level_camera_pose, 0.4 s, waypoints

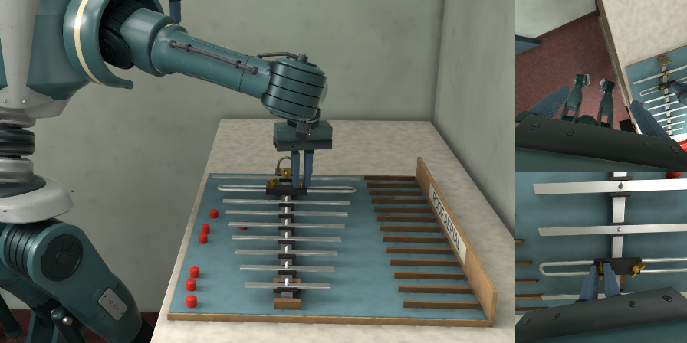R 90 505 1324, 0 100 1, -99 0 -16, 12. L -225 227 1535, 0 100 0, 82 0 -57, 110. Base. Camera 564, 0 34 94, 100 0 0
R523626581500600501401500484012 L444557634500600500582500443110 B500500500

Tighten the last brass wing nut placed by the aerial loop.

R523626581499600501404499472034
